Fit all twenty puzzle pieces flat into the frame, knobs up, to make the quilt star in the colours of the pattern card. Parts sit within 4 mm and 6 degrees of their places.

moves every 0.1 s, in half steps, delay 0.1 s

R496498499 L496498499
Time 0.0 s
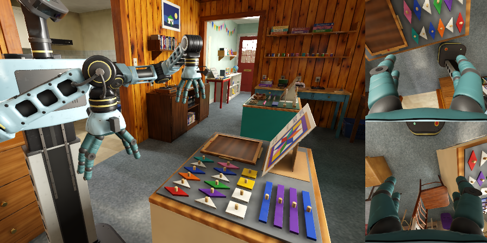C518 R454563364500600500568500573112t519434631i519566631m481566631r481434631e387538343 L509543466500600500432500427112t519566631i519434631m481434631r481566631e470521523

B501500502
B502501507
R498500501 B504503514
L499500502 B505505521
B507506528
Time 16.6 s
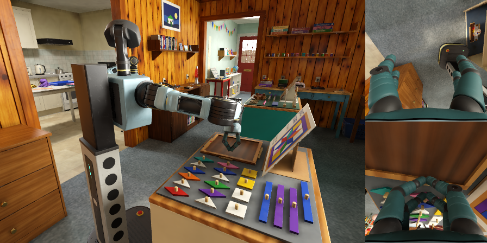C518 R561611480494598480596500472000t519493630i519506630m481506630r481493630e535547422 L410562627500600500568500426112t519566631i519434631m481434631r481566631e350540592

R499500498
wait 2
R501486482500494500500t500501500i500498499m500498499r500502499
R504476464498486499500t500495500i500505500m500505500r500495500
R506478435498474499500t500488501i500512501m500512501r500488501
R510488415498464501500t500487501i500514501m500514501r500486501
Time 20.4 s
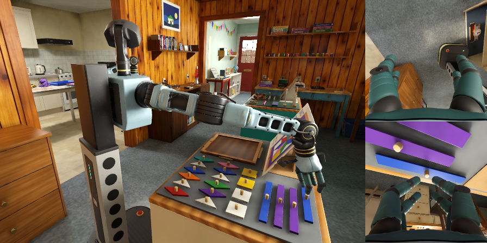C518 R613609400530595495517500599021t519482631i519519631m481519631r481481631e521540403 L410562626500600500568500426112t519566631i519434631m481434631r481566631e350540592

R496498501
hold
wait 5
R506516500
R515534500499500502500t500505500i500495500m500495500r500505500
R516542501
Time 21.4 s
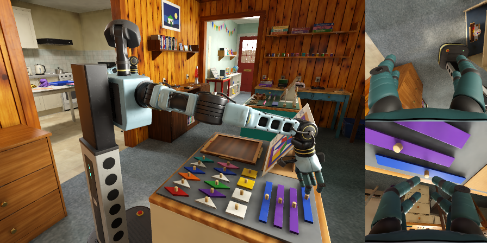C518 R613611400530595495517500599021t519482631i519519631m481519631r481481631e523541405 L410562626500600500568500426112t519566631i519434631m481434631r481566631e350540592

R513536499t500505500i500495500m500495500r500506500
R505520497t500504500i500495500m500495500r500505500
R501506498t500504499i500495498m500495498r500505498
Rt500507497i500490496m500490496r500510496
Rt500508496i500487494m500488494r500512494
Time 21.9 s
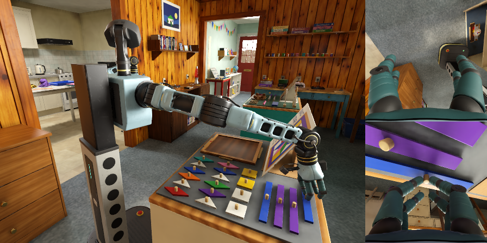C518 R615617400529596495517500599009t519488631i519513631m481511630r481489631e526543408 L410562626500600500568500426112t519566631i519434631m481434631r481566631e350540592

R498500499i500488495m500490496
R498500499t500508497i500488495r500507497
hold
R498496499
R497484497
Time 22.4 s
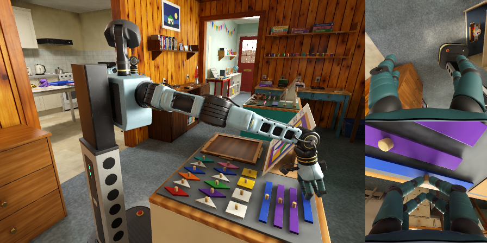C518 R615617400529596495517500599007t519489630i519512630m481506629r481494628e526543408 L410562627500600500568500426112t519566631i519434631m481434631r481566631e350540592

R495468494
R488452478
R476444460
R462448445
R450456444
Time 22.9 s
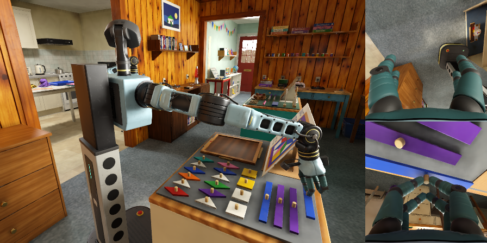C518 R613608395529595495517500599007t519489630i519512630m481506629r481494629e521539402 L410562627500600500568500426112t519566631i519434631m481434631r481566631e350540592

R434472460e436476446
R424484482e428480446
R422494505502502501500e428476454
R424498518502504501500e438478463
R415498529502508501500e432468468
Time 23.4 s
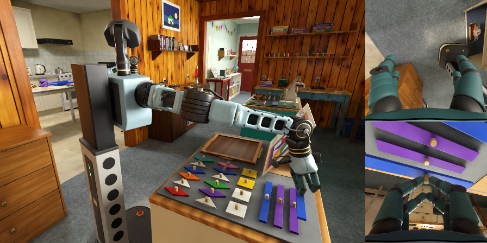C518 R598604390530595494517500598007t519489630i519512630m481506629r481494629e505533392 L410562626500600500568500426112t519566631i519434631m481434631r481566631e350540592

R401500540501512502500e425466470
R389500551501520502500e424462476
R387500561501526502500e428468481
R394500573501530502500
R406500587501534502500
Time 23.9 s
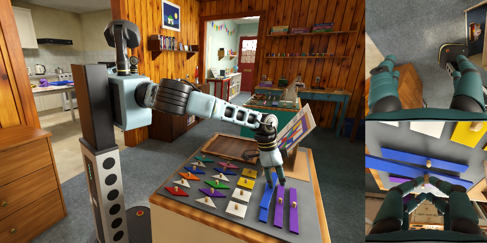C518 R575603401529595490531500595007t519489630i519512630m481506629r481494629e488525387 L410562626500600500568500426112t519566631i519434631m481434631r481566631e350539592

R424502599501540502500
R441502604502544501500
R459502605502544501500
R475500603502544501500e565524514
R486502600501544502500e579536521
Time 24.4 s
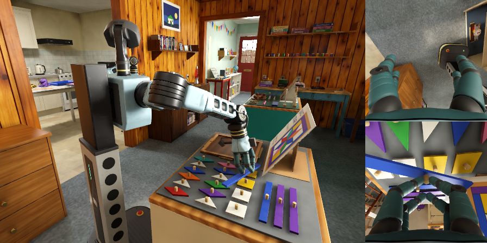C518 R561603424525595482560500580007t519489630i519512630m481506629r481494629e494525388 L410562627500600500568500426112t519566631i519434631m481434631r481566631e350540592

R496500594502544501500
R499500589502544501500
R500500585500544500500
R499500583500544500500
R500500579500542500500
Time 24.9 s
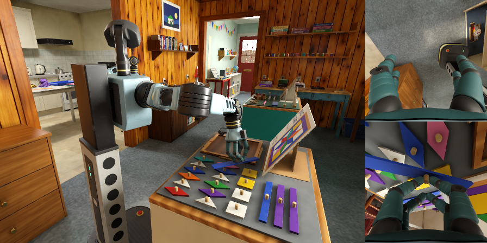C518 R560604445516595475584500555007t519489630i519512630m481506629r481494629e514534397 L410562627500600500568500426112t519566631i519434631m481434631r481566631e350540592

R499500577502542501500
R499500575502544501500
R500500573501544498500
R498500572501544498500
R497502570501542498500
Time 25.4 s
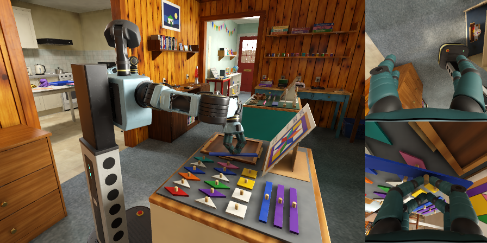C518 R561604462507595471597500522007t519489630i519512630m481506629r481494629e528542410 L410562627500600500568500426112t519566631i519434631m481434631r481566631e350540592

R497504568500542500500
R498512566500542500500
R498518564500542500500
R498528549501532498500
R497534530502522499500
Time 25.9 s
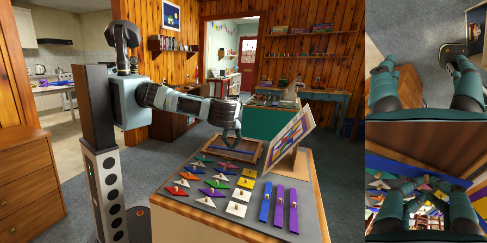C518 R561606478496595470599500489007t519489630i519512630m481506629r481494629e535549424 L410562627500600500568500426112t519566631i519434631m481434631r481566631e350540592

R499526512
hold
hold
R498500499
hold
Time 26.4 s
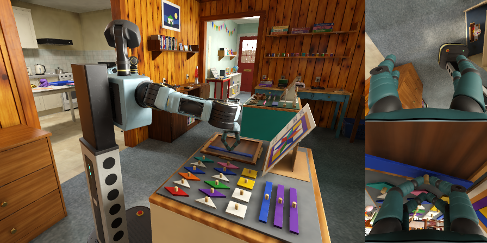C518 R560611481495595471598500482007t519489630i519512630m481506629r481494629e536551426 L410562627500600500568500426112t519566631i519434631m481434631r481566631e350540592

hold
hold
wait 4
R501498496
hold
hold
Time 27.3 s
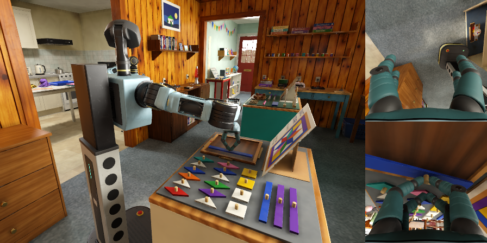C518 R561611481495595471598500482007t519489630i519512630m481506629r481494629e536550426 L410562627500600500568500426112t519566631i519434631m481434631r481566631e350540592

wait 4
R497504495
R496508491501500498500
R496508491
R498508493
R499512496
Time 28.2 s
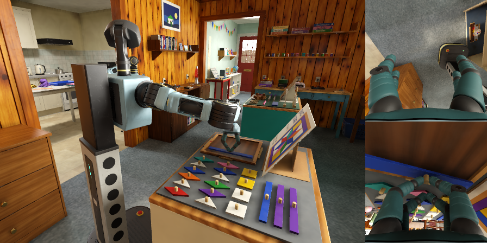C518 R560612480495596471598499482007t519489630i519512630m481506629r481494629e535550425 L410562627500600500568500426112t519566631i519434631m481434631r481566631e350540592

R499516498
R499514496
R500510494
R500504492
R500502492
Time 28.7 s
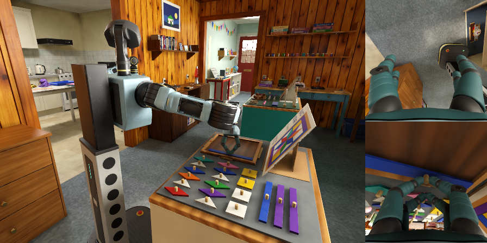C518 R560615479495596471598499482007t519489630i519512630m481506629r481494629e535551424 L410562627500600500568500426112t519566631i519434631m481434631r481566631e350540592

hold
R501502498t500505498i500490496m500495498r500505498
R501502498t500502499i500497499m500498499r500502499
Rt500499500i500501500m500501500r500499500
Rt500497500i500504500m500503500r500497500
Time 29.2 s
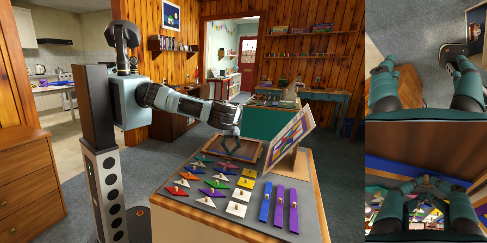C518 R560615478495596471598499482008t519488631i519512630m481507629r481494629e535551424 L410562627500600500568500426112t519566631i519434631m481434631r481566631e350540592

Rt500495500i500505500m500505500r500495500
Rt500494500i500506500m500508501r500492501
Ri500503501m500508502r500492502
Rm500507502r500493502
hold
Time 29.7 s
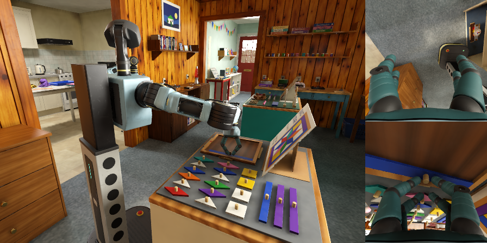C518 R561615478495596471598499482021t519482631i519518631m481515630r481485630e535551424 L410562627500600500568500426112t519566631i519434631m481434631r481566631e350540592

hold
R499476487500496500500
R500454471500490500500m500501500r500499500
R500452435502478501500
R502468401502466501500
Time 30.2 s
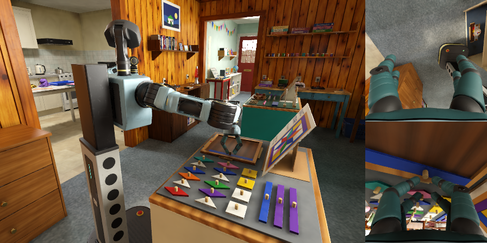C518 R561610475497596471599499486021t519481631i519518631m481518631r481482631e533548419 L410562627500600500568500426112t519566631i519434631m481434631r481566631e350540592

R502484376504458501500
R505492368504456501500
R511498368504456501500e421444415
R516500371504454501500
R526500374504454501500
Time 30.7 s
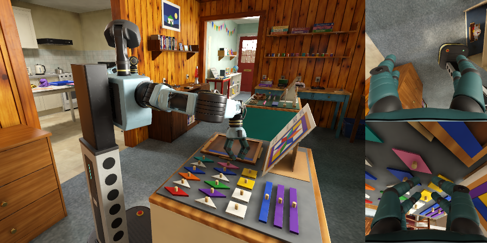C518 R562608447506597475598499519021t519481631i519518631m481518631r481482631e516535398 L410562626500600500568500426112t519566631i519434631m481434631r481566631e350540592

R534500375503454503500
R546498378503454503500
R555498383503454503500
R566500388504454501500
R573500392504454501500e493504496
